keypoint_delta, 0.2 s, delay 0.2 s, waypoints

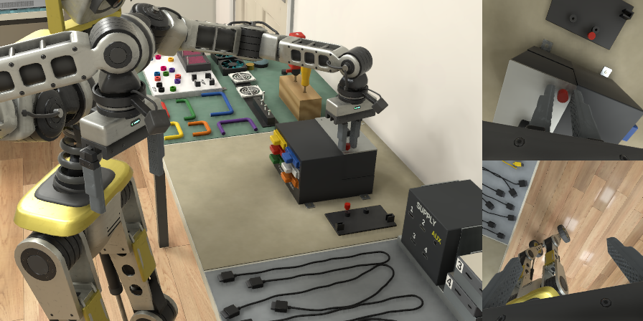R -156 518 818, 0 100 0, -57 0 -82, 110. L 262 785 1430, 0 100 0, -90 0 -44, 21. Base. Camera 931, 0 50 86, 100 -1 0

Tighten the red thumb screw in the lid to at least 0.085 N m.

R500500500499501500501500500 L500499499517501503484501499 B499500500
